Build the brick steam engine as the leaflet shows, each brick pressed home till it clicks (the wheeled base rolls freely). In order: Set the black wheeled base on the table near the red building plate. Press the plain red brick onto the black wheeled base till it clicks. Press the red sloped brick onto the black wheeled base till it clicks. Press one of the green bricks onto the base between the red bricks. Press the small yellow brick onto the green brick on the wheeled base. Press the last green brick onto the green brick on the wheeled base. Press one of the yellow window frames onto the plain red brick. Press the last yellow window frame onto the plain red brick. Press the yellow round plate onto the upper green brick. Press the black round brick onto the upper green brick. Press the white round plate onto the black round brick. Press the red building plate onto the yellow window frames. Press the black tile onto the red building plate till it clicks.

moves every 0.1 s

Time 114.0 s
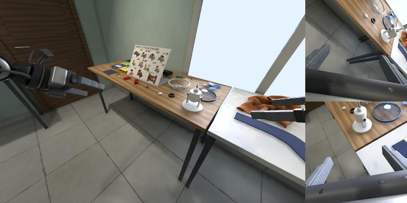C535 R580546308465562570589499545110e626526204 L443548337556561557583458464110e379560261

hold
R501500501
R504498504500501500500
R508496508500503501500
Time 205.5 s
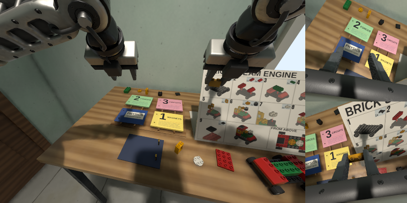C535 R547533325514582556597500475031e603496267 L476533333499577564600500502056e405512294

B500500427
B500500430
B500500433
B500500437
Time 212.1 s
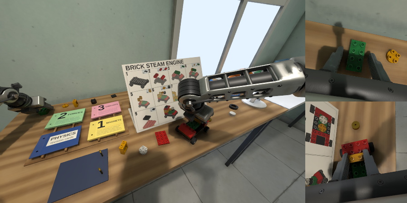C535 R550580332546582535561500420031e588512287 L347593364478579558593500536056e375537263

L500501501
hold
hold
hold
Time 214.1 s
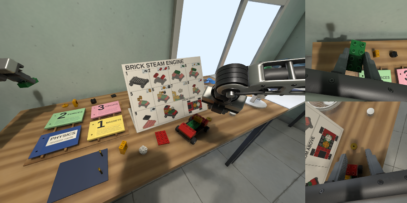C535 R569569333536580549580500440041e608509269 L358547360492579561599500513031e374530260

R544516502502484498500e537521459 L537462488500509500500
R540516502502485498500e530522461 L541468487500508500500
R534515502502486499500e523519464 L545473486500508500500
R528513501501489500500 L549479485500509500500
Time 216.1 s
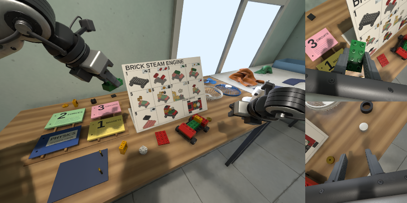C535 R592578335521577561595500468041e624521246 L469539332529579554588500452031e388520283

L552518492500508499500e528495528
L552518493500508500500e532496529
L552519493500509500500e534499528
L551520494500509500500e536500526
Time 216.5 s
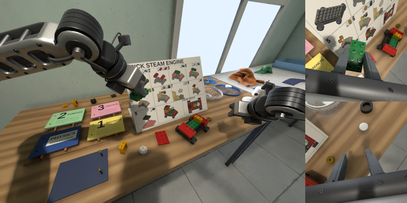C535 R592578335521577561595500468041e624521246 L491547328536579550581500441031e401519295

L551521495500508499500
L551521495500508499500
L550521495500508500500
L550522496500509500500
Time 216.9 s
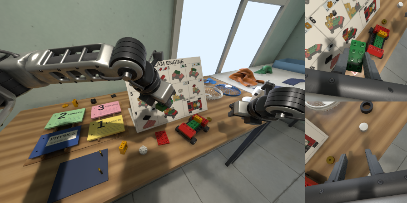C535 R592578335521577561595500468041e624521246 L514556326542579545573500432031e419521305

L550523498500509500500
L548524499500508499500
L545524499501508499500e537511507
L535525499501506500500
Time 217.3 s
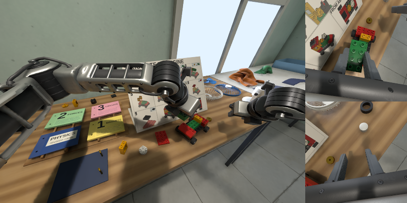C535 R592578335521577561595500468041e624521246 L535567325547579539564500423031e437526310

L523525500500505500500
R500500500 L511523501
L503518501
L500510500
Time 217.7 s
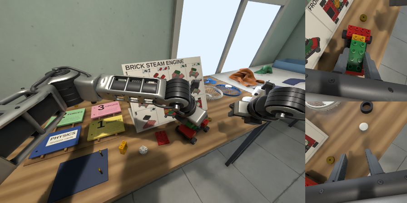C535 R592578335521577561595500468041e625521246 L541576325549579537560500420031e442531311

hold
hold
L499500501
hold
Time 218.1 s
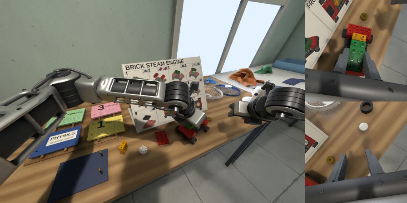C535 R592578335521577561595500468041e625521246 L541577325549579537561500420031e442532311

L501500502
L503501502
L503502501
L501502500
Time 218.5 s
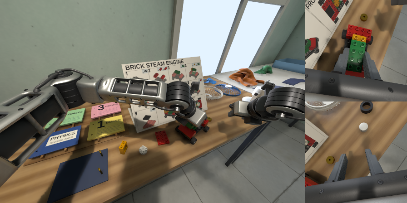C535 R592578335521577561595500468041e625521246 L542578326549579537561500420031e443532311

L500502500
L500503500
L500504500
L500505500
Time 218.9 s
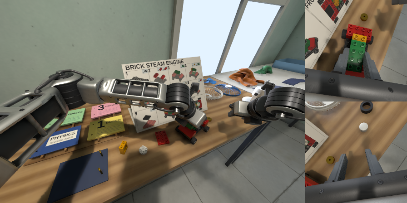C535 R592578335521576561595500468041e625521246 L542579326549579537561500420031e443533311

L499509500499500501500
L499514500499500502500
L499518500498500503500
L499521500
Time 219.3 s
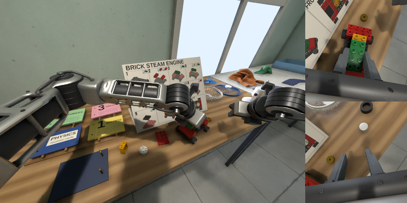C534 R592578335521576561595500468041e625521246 L542579327550578537561499420031e443534311

hold
L498520499
L498510499499500502500
L498503499500500501500
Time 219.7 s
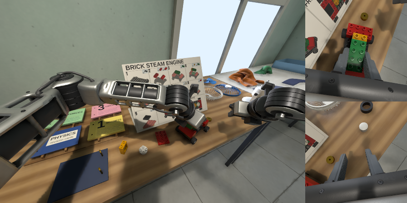C535 R592578335521576561595500468041e625521246 L542580326550578537560500420031e443534311

L499501500
L500501500
hold
hold
hold
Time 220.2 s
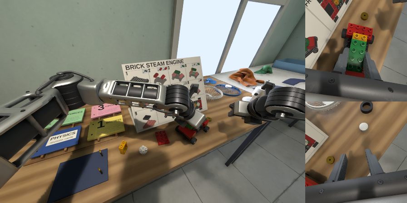C535 R592578335521576561595500468041e625521246 L542580326549579537560500420031e443534311

L500500500500500500510
hold
hold
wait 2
L500497500
